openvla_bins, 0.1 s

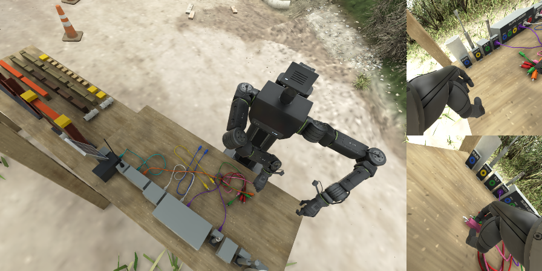R 330 313 1173, -11 51 85, -51 71 -49, 2, tips 15 28 89, 16 49 91, 5 37 53, -9 35 47, -18 35 43. L 496 378 1012, -29 36 89, 63 -63 46, 15, tips 14 -20 90, 14 -59 91, 5 -37 62, -8 -34 55, -18 -33 50. Base. Camera 1182, 9 -52 -85

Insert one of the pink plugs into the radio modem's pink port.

128 128 128 128 128 128 0 128 128 128 128 128 128 128 128 128 128 128 128 128 128 128 128 128 128 128 128 128 49 128 128 128 128 128 128 128 128 128 128 128 128 128 128 128 128 128 128
